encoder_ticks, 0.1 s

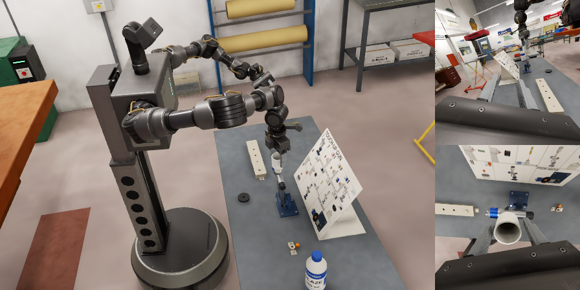R joints 111 24 -119 93 -69 18 132, 564 -223 965, 0 0 -100, 43 -90 0, 66. L joints 69 61 -108 81 32 54 -125, 570 308 968, 27 -96 1, -85 -24 -47, 41. Torso joints 714. Base. Camera 482 -1408 1967, -10 79 -61, 99 3 -12
3315,2326,694,3109,1260,2256,3548,66,2834,2747,822,2970,2408,2664,621,41,714,0,0,2048

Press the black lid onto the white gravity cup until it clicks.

3329,2327,700,3111,1249,2268,3547,66,2834,2747,822,2971,2408,2664,621,41,714,0,0,2048
